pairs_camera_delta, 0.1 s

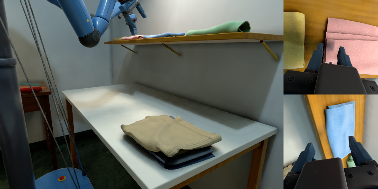R -17 -418 1038, 55 65 53, 64 -73 23, 80. L -57 -475 1405, 28 93 24, 45 9 -89, 35. Base. Camera 350, 0 -97 -25

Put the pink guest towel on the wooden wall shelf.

R: position x=+0 y=+0 z=+0 rotation rx=-0.1 ry=+0.0 rz=+0.1 | L: position x=+1 y=+3 z=+10 rotation rx=-3.5 ry=-4.1 rz=+0.0 | base forward=+0 left=+0 turn_left=+0.0
